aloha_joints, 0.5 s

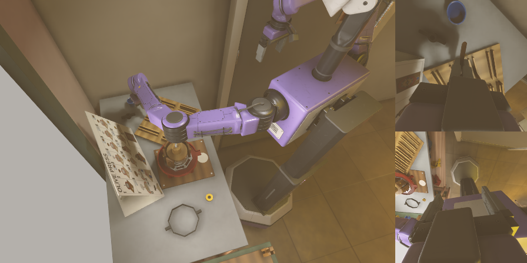R joints 156 14 78 107 4 -100 111, 259 40 432, 0 0 -100, 0 -100 0, 94. L joints 84 71 81 76 -66 -75 30, 560 503 90, 21 -4 -98, 8 -100 5, 8. Torso joints 799. Base. Camera -212 706 1085, 42 -30 -86, -55 -83 2
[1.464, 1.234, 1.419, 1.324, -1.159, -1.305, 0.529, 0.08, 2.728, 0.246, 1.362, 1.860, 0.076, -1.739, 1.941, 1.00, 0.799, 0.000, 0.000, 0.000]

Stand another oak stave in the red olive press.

[1.410, 1.305, 1.505, 1.308, -0.963, -1.373, -0.017, 0.00, 2.730, 0.246, 1.362, 1.857, 0.080, -1.744, 1.942, 1.00, 0.798, 0.000, 0.000, 0.000]
